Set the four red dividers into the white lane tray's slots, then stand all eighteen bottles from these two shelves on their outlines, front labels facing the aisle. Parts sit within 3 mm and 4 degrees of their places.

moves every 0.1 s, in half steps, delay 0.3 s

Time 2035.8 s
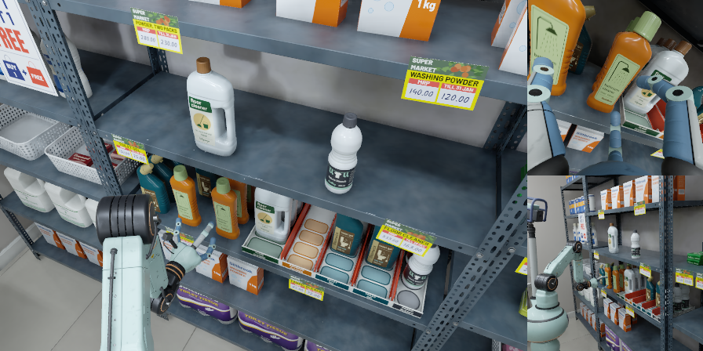C543 R450731438542502591591503458106t500405640i537522647m461523647e426643375

R502502500500500500500
hold
hold
hold
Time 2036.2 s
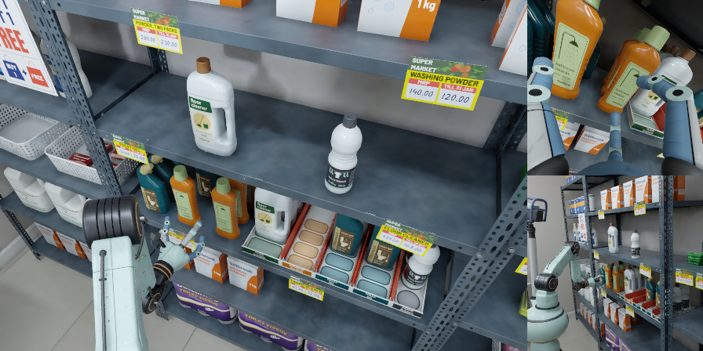C543 R441730440541500591591504459106t500405640i537522647m461523647e421644375

R500498500 B499504500
B496512500
R496500500 B493520500
B491526500
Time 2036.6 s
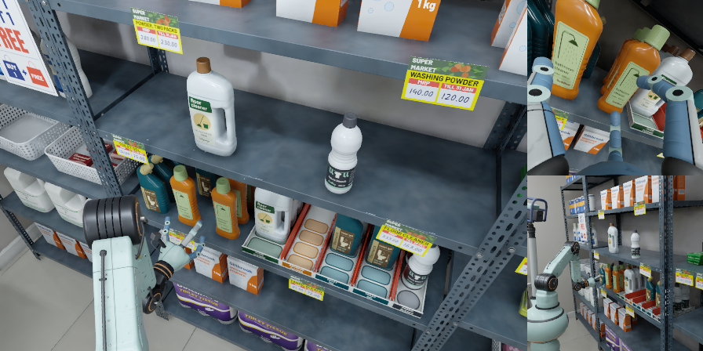C543 R441731440541501591591504459106t500405640i537522647m461523647e421644375

B490530500
B490530500
B491527500
B493522500
